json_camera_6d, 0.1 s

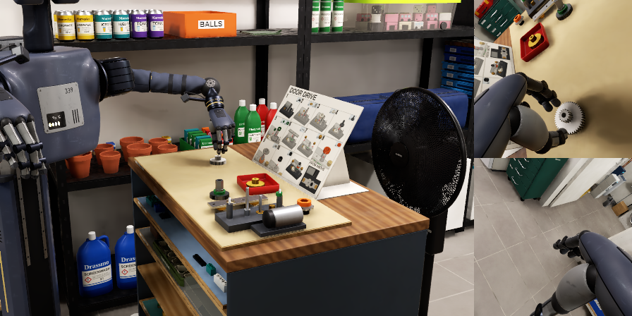R -374 8 953, 0 96 29, 82 17 -55, 96, tips 15 -12 123, 21 106 124, 4 106 125, -13 107 122, -28 104 102. L -64 -34 1931, 0 96 29, -42 -26 87, 33, tips 15 -23 124, 24 -70 125, 7 -71 125, -10 -40 66, -21 -39 60. Base. Camera 590, 0 -96 -29
{"right": {"position": [-0.374, 0.008, 0.953], "rotation": [0.575, -0.235, 0.784, 0.818, 0.169, -0.550], "gripper": 0.096, "thumb": [0.015, -0.012, 0.123], "index": [0.021, 0.106, 0.124], "middle": [0.004, 0.106, 0.125], "ring": [-0.013, 0.107, 0.122], "little": [-0.028, 0.104, 0.102]}, "left": {"position": [-0.064, -0.034, 1.931], "rotation": [-0.908, 0.122, -0.400, -0.418, -0.261, 0.870], "gripper": 0.033, "thumb": [0.015, -0.023, 0.124], "index": [0.024, -0.070, 0.125], "middle": [0.007, -0.071, 0.125], "ring": [-0.010, -0.040, 0.066], "little": [-0.021, -0.039, 0.060]}, "base": [0.000, 0.000, 0.000]}

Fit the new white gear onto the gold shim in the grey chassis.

{"right": {"position": [-0.374, 0.008, 0.953], "rotation": [0.575, -0.235, 0.783, 0.818, 0.169, -0.550], "gripper": 0.096, "thumb": [0.015, -0.012, 0.123], "index": [0.021, 0.106, 0.124], "middle": [0.004, 0.106, 0.125], "ring": [-0.013, 0.107, 0.122], "little": [-0.028, 0.104, 0.102]}, "left": {"position": [-0.065, -0.028, 1.929], "rotation": [-0.908, 0.122, -0.400, -0.418, -0.262, 0.870], "gripper": 0.034, "thumb": [0.015, -0.023, 0.124], "index": [0.024, -0.071, 0.125], "middle": [0.007, -0.071, 0.125], "ring": [-0.010, -0.040, 0.066], "little": [-0.021, -0.039, 0.060]}, "base": [0.000, 0.000, 0.000]}
